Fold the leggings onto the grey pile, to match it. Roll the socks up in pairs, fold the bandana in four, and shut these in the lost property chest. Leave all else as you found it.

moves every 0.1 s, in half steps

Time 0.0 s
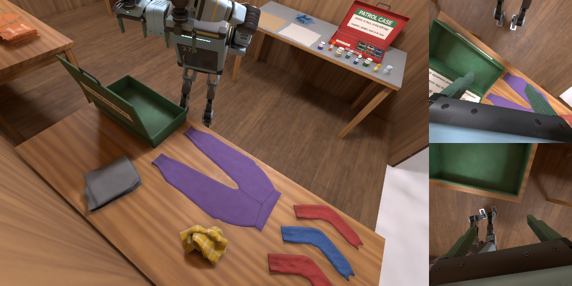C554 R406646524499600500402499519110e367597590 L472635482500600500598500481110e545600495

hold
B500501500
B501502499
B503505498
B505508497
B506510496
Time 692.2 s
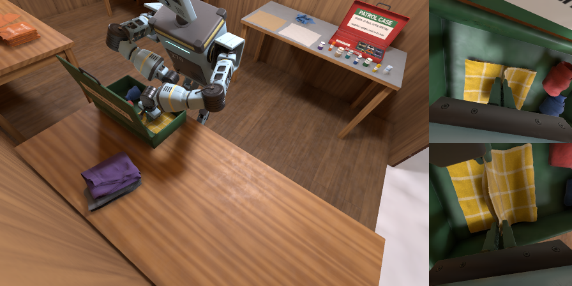C554 R447722469478597504420479556010e395638497 L429722444482597516421476556003e513651421

R508502491497500497500 L508500491499500501500
R508502494498500496500 L508502491
R510502495498500496500 L508504494
R510502493498500496500 L508504494
R510504493 L510502493
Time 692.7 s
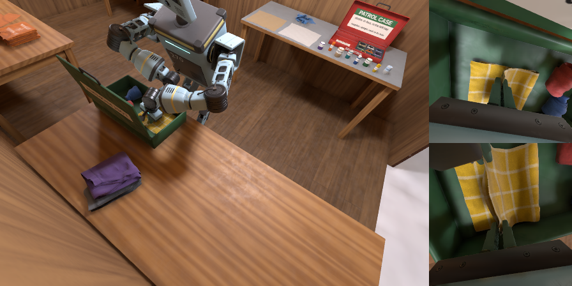C554 R449722467480598502419483556010e396639496 L431723442481597515421476556003e516651420

R510504493498500496500 L510502493
R510502493 L510504493
R508504494 L508504494
R508506494499500499500 L508506494
R508506494 L508506494499500499500
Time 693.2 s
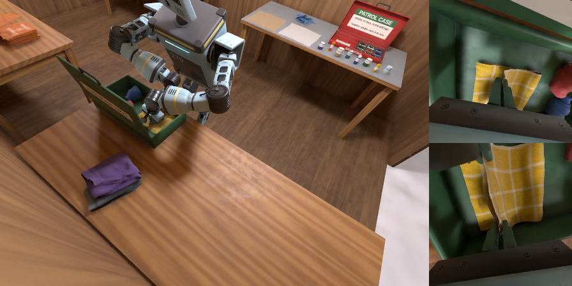C554 R452723465483599501419485556010e397640496 L434724440481597515421476556003e518652420

R508506494 L508506494
R507508496 L508506494
R507508496499500499500 L508508494500500497500
R507508496 L507510496
R507508496 L506510497
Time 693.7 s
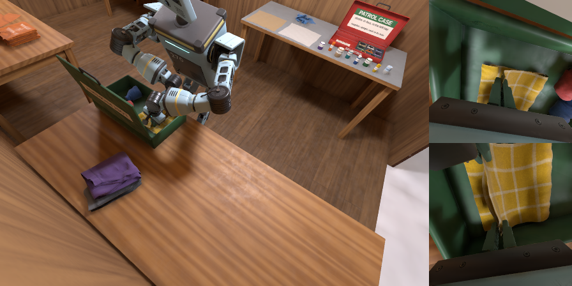C554 R454725464484599500419486557010e399642495 L436726439483597514420478556003e519652420

R507510496 L506510497
R507510496 L506508497499500499500
R504510496 L506510497
R503510497499500499500 L504510496
R506510497 L504510496
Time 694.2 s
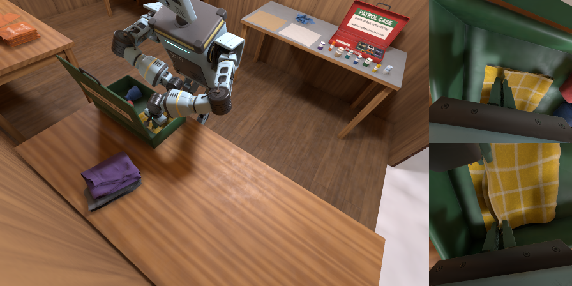C554 R455728463484599500419487557010e401644494 L438728438483598514420479556003e520653419

R506508497 L504508496
Le500494500
L501502499499498499500
R500500500
L501500501500500500500
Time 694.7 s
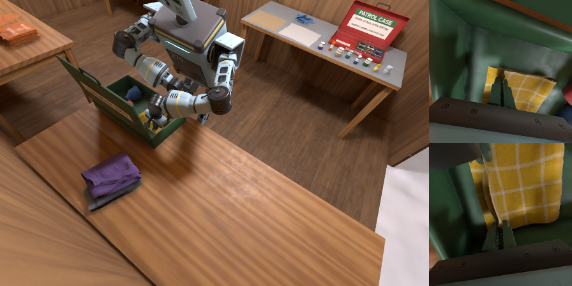C554 R456729462484599500419487557010e401645494 L438729437484598513420480556003e520653419

hold
L500500500
hold
L500502500499500499500
R500506500498500496500 L501504499496500493500
